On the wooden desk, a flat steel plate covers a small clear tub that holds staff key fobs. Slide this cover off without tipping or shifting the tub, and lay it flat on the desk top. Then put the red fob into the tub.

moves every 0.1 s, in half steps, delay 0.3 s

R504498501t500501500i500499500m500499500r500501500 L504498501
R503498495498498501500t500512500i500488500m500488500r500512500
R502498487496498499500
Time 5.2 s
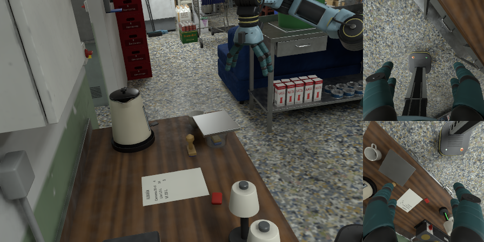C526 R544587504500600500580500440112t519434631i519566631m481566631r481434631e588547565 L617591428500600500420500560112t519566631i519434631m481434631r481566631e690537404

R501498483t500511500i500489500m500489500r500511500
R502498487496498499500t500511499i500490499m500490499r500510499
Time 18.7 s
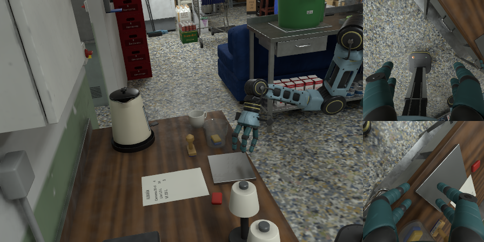C526 R539663505471587460449450430051t519466631i519534631m481533631r481466631e627638538 L617591428500600500420500560112t519566631i519434631m481434631r481566631e689538404

R500460492507458517500
R495464485508456519500
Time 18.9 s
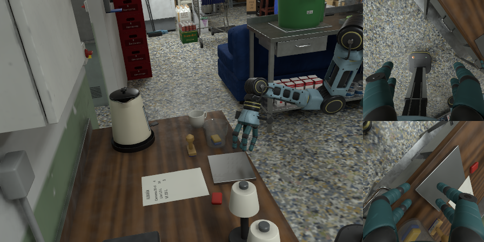C526 R539661506471586459454450427050t519467631i519533631m481533631r481467631e627638539 L617591428500600500420500560112t519566631i519434631m481434631r481566631e689538404

R490470476508454519500
R486476469508454519500
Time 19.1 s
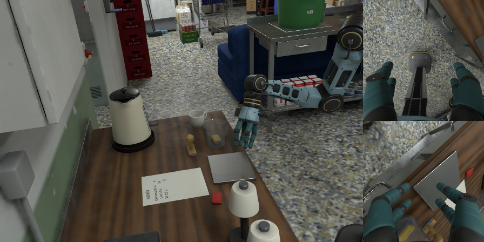C526 R539658505472586458464449422050t519467631i519533631m481533631r481467631e626637541 L617591428500600500420500560112t519566631i519434631m481434631r481566631e689538404

R481484458508454519500
R476490451506456519500
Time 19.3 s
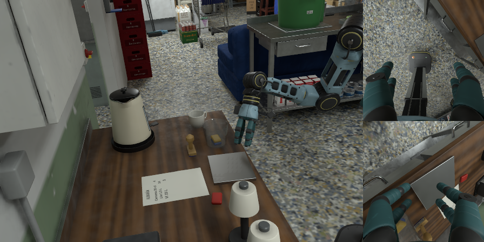C526 R538655503473586456480450416050t519467631i519533631m481533631r481467631e623636544 L617591428500600500420500560112t519566631i519434631m481434631r481566631e689538404

R475494445506456519500
R474496443506456519500
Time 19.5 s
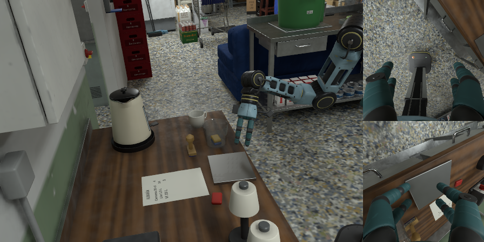C526 R537654500475585454494452413050t519467631i519533631m481533631r481467631e619635545 L617591428500600500420500560112t519566631i519434631m481434631r481566631e689538404

R474496443508454520500
R472496442508454520500
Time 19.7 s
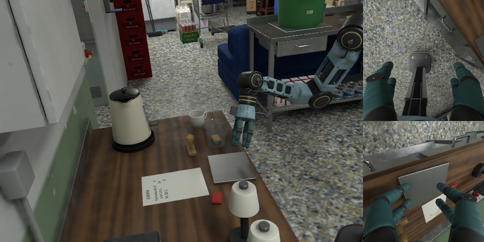C526 R534653496476585453507453412050t519467631i519533631m481533631r481467631e615634545 L617591428500600500420500560112t519566631i519434631m481434631r481566631e689538404

R472496442508454520500
R471496440506456519500
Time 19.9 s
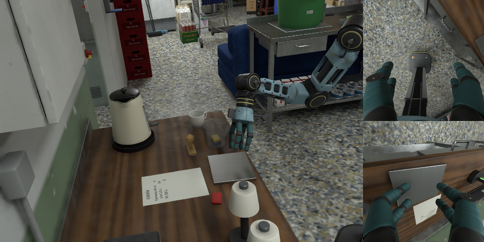C526 R533653492477585452517455412050t519467631i519533631m481533631r481467631e613633545 L617591428500600500420500560112t519566631i519434631m481434631r481566631e689538404

R473496441506456519500e449482476
R473496441506456519500e449480472
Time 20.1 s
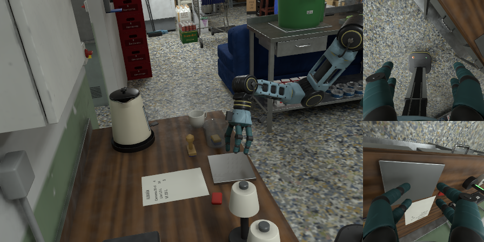C526 R530653487479585451531459414050t519467631i519533631m481533631r481467631e609632544 L617591428500600500420500560112t519566631i519434631m481434631r481566631e689538404

R473496441506456521500
R472496442506456521500
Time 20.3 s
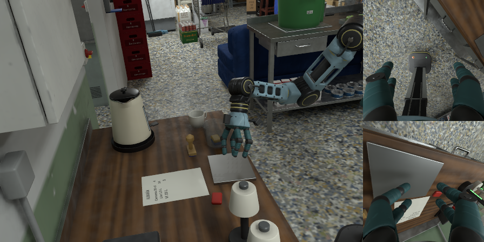C526 R528653483481585451544462418050t519467631i519533631m481533631r481467631e604630543 L617591428500600500420500560112t519566631i519434631m481434631r481566631e689538404

R472496442508456520500
R472496442508454519500
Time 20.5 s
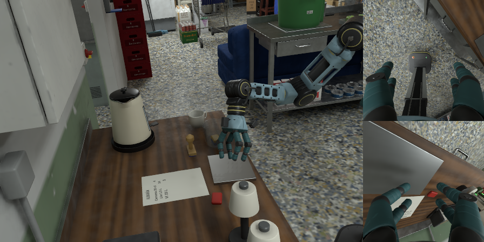C526 R525653478483585450556466424050t519467631i519533631m481533631r481467631e600628541 L617591428500600500420500560112t519566631i519434631m481434631r481566631e689538404

R472496442508454519500
R471496440506456519500
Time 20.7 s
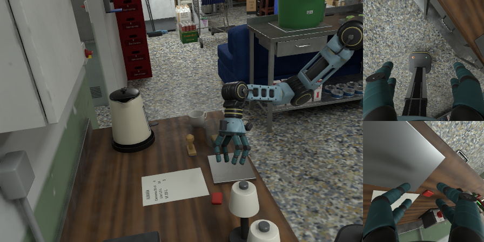C526 R522653472485585450569473433050t519467631i519533631m481533631r481467631e594625538 L617591428500600500420500560112t519566631i519434631m481434631r481566631e690537404

R473496439506456521500
R473496439506456521500
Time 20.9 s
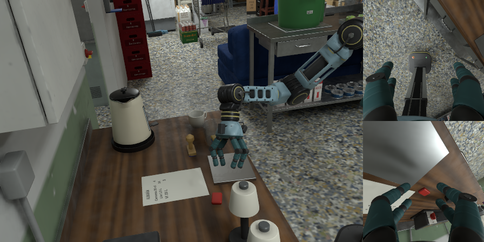C526 R520653468487586450577477440050t519467631i519533631m481533631r481467631e592624536 L617591428500600500420500560112t519566631i519434631m481434631r481566631e690537404

R473496441506456521500
R473496441506456521500
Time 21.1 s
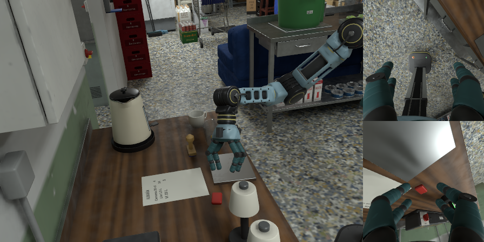C526 R517653462489586450586483453050t519467631i519533631m481533631r481467631e586620531 L617591428500600500420500560112t519566631i519434631m481434631r481566631e690537404

R475502447508458519500
R481512452507462517500
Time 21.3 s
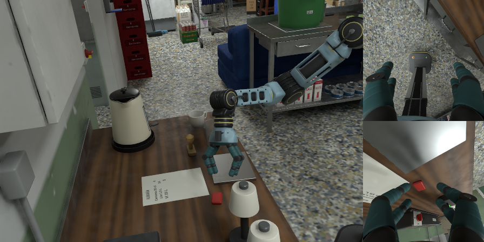C526 R515653457491587451593489464050t519467631i519533631m481533631r481467631e582617527 L617591428500600500420500560112t519566631i519434631m481434631r481566631e690537404

R486526462504474511500
R493536471
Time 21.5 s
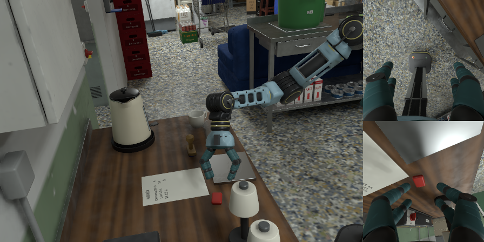C526 R512653452492587451597495475050t519467631i519533631m481533631r481467631e580614522 L617591428500600500420500560112t519566631i519434631m481434631r481566631e690537404

R499530484
R501516491
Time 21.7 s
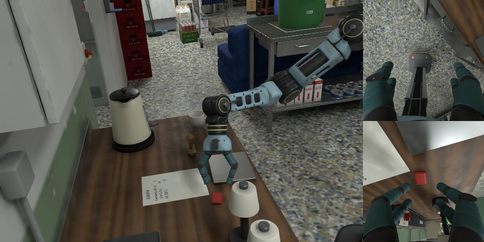C526 R510655449494588452599499485050t519467631i519533631m481533631r481467631e578612518 L617591428500600500420500560112t519566631i519434631m481434631r481566631e690537404

R503506497501500502500
hold
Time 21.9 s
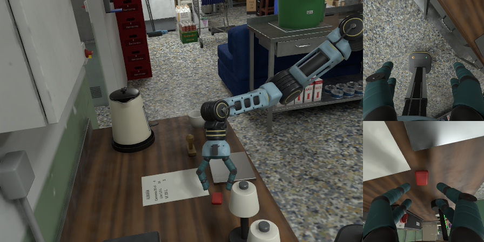C526 R510658447494588452599500487050t519467631i519533631m481533631r481467631e578612515 L617591428500600500420500560112t519566631i519434631m481434631r481566631e690537404

hold
hold
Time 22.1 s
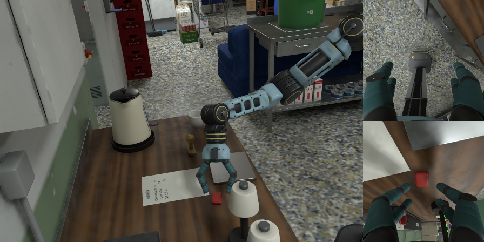C526 R510659447494588452599500487050t519467631i519533631m481533631r481467631e578612515 L617591428500600500420500560112t519566631i519434631m481434631r481566631e690537404

R501508496t500502500i500497500m500497500r500503500
R498518492500498500500t500505499i500492499m500492499r500508499
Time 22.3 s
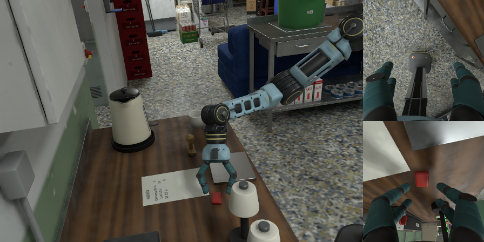C526 R510659447494588452599500487050t519467631i519533631m481533631r481467631e578612515 L617591428500600500420500560112t519566631i519434631m481434631r481566631e690537404

R495524491t500501500i500498500m500498500r500502500
R498524492t500505499i500493499m500493499r500507499
R500524494t500501500i500501500m500500501r500499500
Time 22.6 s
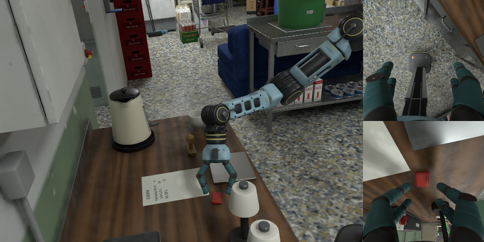C526 R509660446494588452599500487047t519468631i519532631m481532631r481468631e578612514 L617591428500600500420500560112t519566631i519434631m481434631r481566631e690537404

R503522495i500501500
R504514499t500499501
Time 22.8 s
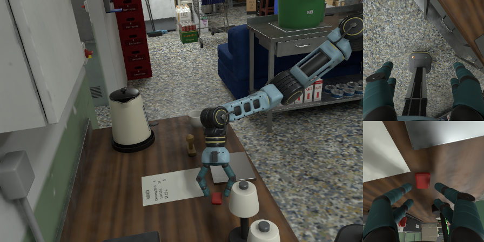C526 R509662445494588452599500488042t519470631i519529631m481529631r481472631e578611512 L617591428500600500420500560112t519566631i519434631m481434631r481566631e690537404

Rm500501500
R504504501
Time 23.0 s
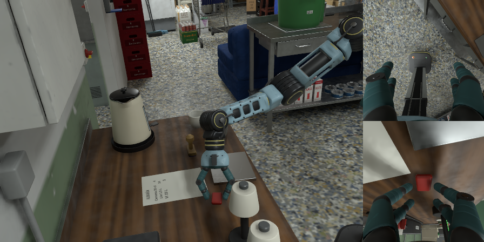C526 R508664445494588452599500488039t519472630i519527631m481528631r481473631e578611511 L616591428500600500420500560112t519566631i519434631m481434631r481566631e690537404

Rt500505500i500495500m500494499r500505500
Ri500491500r500510500
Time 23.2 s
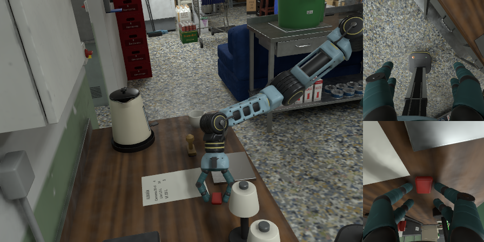C526 R508665445494588452599500488040t519472631i519528631m481529632r481471631e578610510 L617591428500600500420500560112t519566631i519434631m481434631r481566631e690537404

Rr500506501
Rt500505500i500496500m500495500r500504500
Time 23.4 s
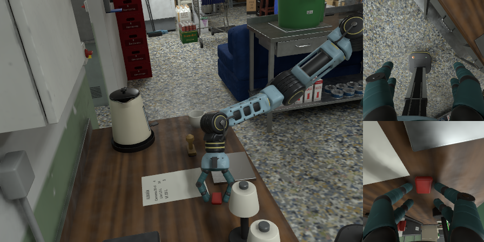C526 R508665445494588452599500488041t518472631i519528631m481529631r481471631e578610510 L617591428500600500420500560112t519566631i519434631m481434631r481566631e689537404

Rt500505500i500496500m500496500r500503500
Rt500505500i500496500m500496500
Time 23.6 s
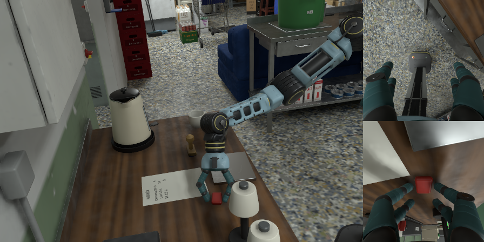C526 R508665445494588452599500488034t518475631i519525631m481525631r481477631e578610510 L617591428500600500420500560112t519566631i519434631m481434631r481566631e689537404

Rt500502499i500496499m500498499r500504499
Rt500504498i500492498m500495498r500507498
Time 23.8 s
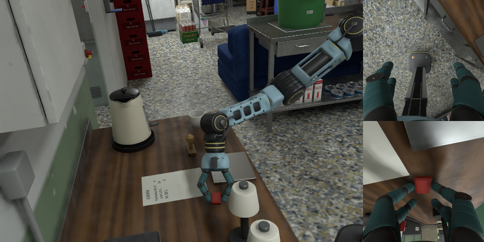C526 R509665445494588452599500488031t518476631i519523631m481522631r481478631e578610510 L617591428500600500420500560112t519566631i519434631m481434631r481566631e689538404

hold
Rt500505499i500491498m500495499r500505498
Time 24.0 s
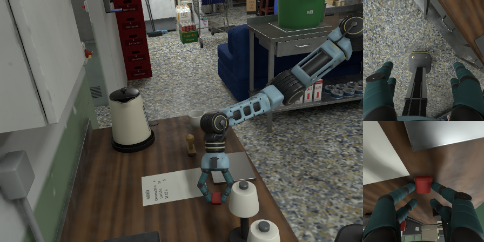C526 R508665445494588452599500488029t518478631i519523631m481520631r481480631e578610510 L617591428500600500420500560112t519566631i519434631m481434631r481566631e689538404

Rr500503499
hold
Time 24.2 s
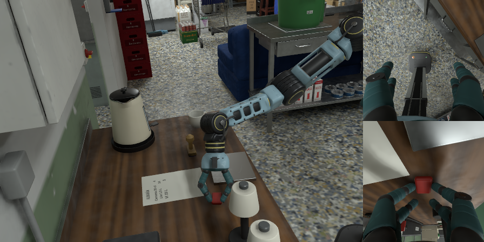C526 R509665445494588452599500488028t518478630i519523630m481518630r481484630e578610510 L617591428500600500420500560112t519566631i519434631m481434631r481566631e689538404

hold
R501484504
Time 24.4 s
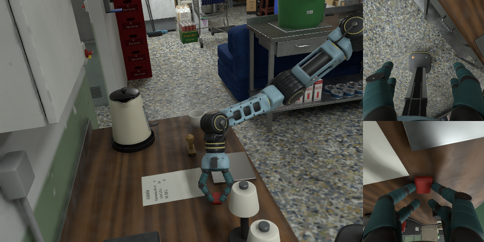C526 R509665445494588452599500488028t518478630i519523630m481515629r481486629e578610510 L617591428500600500420500560112t519566631i519434631m481434631r481566631e689538404

R502464508
R503434510e496500516
R505410511t500503500i500494499m500502501r500498501e495494516
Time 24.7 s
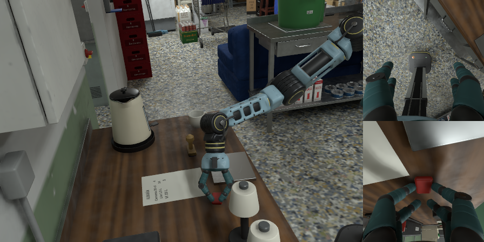C526 R509665445494588452599500488028t518478631i519523630m481514629r481487629e578610510 L617591428500600500420500560112t519566631i519434631m481434631r481566631e689538404

R507392515e490488516
R507382523t500504499i500493498m500501500r500499500
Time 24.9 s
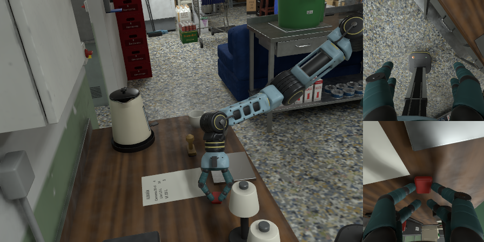C526 R508664445494588452599500488028t518478631i519522631m481514629r481487629e577610511 L616591428500600500420500560112t519566631i519434631m481434631r481566631e689538404

R509392550t500506498i500491498m500498499r500502500
R512414578502498499500
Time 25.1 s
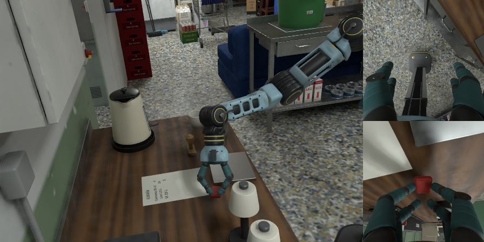C526 R508655446494588452599500488028t518478631i519522631m481515629r481487629e577610514 L616591428500600500420500560112t519566631i519434631m481434631r481566631e690537404

R514446607
R515472623
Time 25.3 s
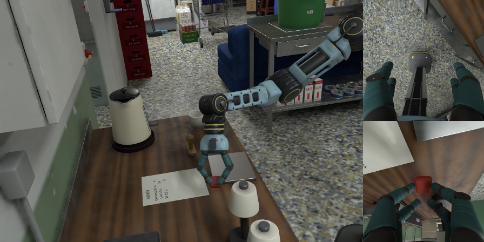C526 R509646448493588452599501487028t518478631i519522631m481515630r481486629e576609517 L617591428500600500420500560112t519566631i519434631m481434631r481566631e690537404

R515488629501498497500e518510586
R515496631503500497500e523508583
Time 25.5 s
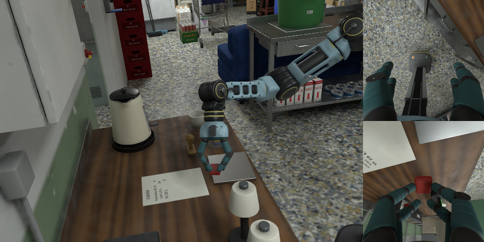C526 R509639454493588453599501488028t518478631i519522631m481514629r481488629e576609523 L617591428500600500420500560112t519566631i519434631m481434631r481566631e690537404

R515500631e528508577
R515500631504500499500e529504575
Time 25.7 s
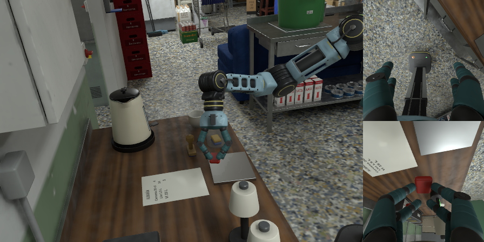C526 R510637464493588453599501488028t518478631i519522631m481513629r481488629e577610531 L616591428500600500420500560112t519566631i519434631m481434631r481566631e690537404

R516500633504498499500e532504570
R516500633504498499500
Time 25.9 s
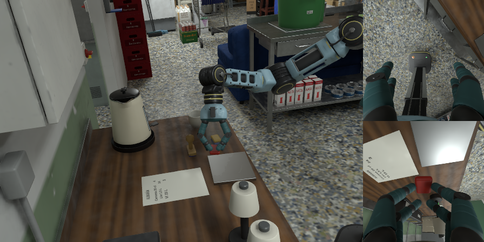C526 R511637472494588453599501488028t518478631i519522631m481513629r481488629e578611535 L617591428500600500420500560112t519566631i519434631m481434631r481566631e690538404

R516502633
R516502633504500499500
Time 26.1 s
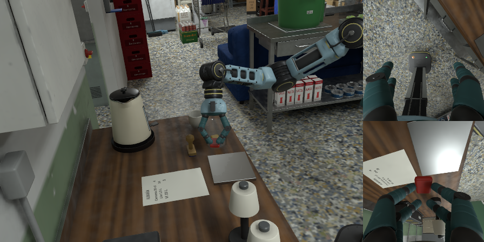C526 R512637485494588454599500487028t518478631i519522631m481513629r481488629e583612544 L617591428500600500420500560112t519566631i519434631m481434631r481566631e690538404

R516502633
R515500629506500498500
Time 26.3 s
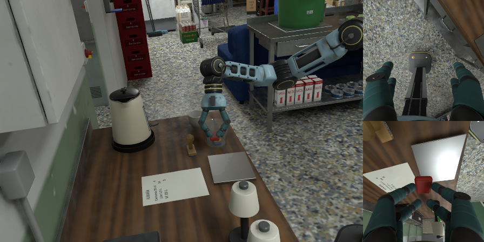C526 R513637494494589454599500488028t518478631i519522631m481513629r481488629e584612547 L617591428500600500420500560112t519566631i519434631m481434631r481566631e690538404

R513500611
R510500587e517484535
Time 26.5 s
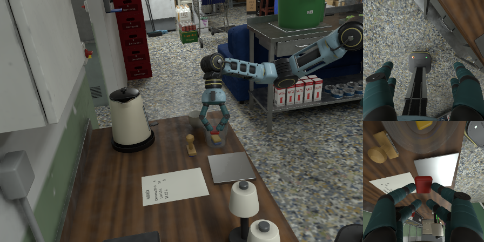C526 R514638504494589454599500488028t518478631i519522631m481513629r481488629e587612551 L617591428500600500420500560112t519566631i519434631m481434631r481566631e690538404

R508500554e510484526
hold
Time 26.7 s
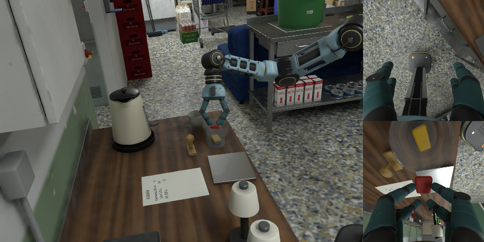C526 R515638517494589455599500488028t518478631i519522631m481513629r481488629e591612557 L617591428500600500420500560112t519566631i519434631m481434631r481566631e690538404

Rt501503499i499493498m500502501r500498500
hold
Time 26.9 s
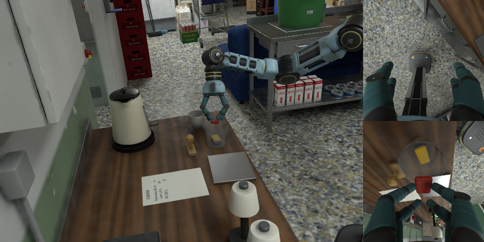C526 R516638524495590456599500488028t518478631i519522631m481513629r481488629e592611559 L617591428500600500420500560112t519566631i519434631m481434631r481566631e690538404

hold
R503516503t500504500
